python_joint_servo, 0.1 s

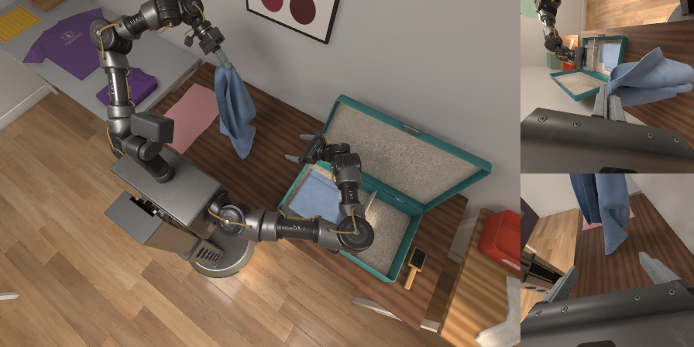R joints 117 69 -114 110 -36 47 68, 476 -271 368, 1 85 -53, 100 -1 0, 110. L joints 135 30 -105 84 -42 64 -1, 508 79 599, -13 -72 -68, 7 68 -73, 4. Torso joints 777. Base. Camera -15 -450 1261, 31 24 -92, 56 -83 -3
right.servo_j([2.045, 1.200, -1.986, 1.917, -0.620, 0.818, 1.185])
right.gripper.move(0.110)
left.servo_j([2.358, 0.530, -1.832, 1.472, -0.725, 1.111, -0.018])
left.gripper.move(0.004)
torso.move(0.777)
base.move(0.000, 0.000, 0.000)

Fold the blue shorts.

right.servo_j([2.010, 1.211, -1.991, 1.921, -0.589, 0.805, 1.170])
left.servo_j([2.365, 0.523, -1.824, 1.468, -0.724, 1.103, 0.162])
left.gripper.move(0.005)
